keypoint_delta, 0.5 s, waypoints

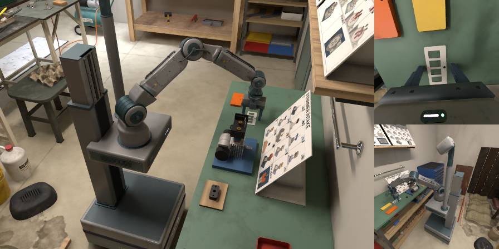R 335 975 1253, 0 100 1, 96 0 -29, 72. Base. Camera 987, 0 63 77, 100 0 0

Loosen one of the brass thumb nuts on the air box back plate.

R498422493503501512495501489
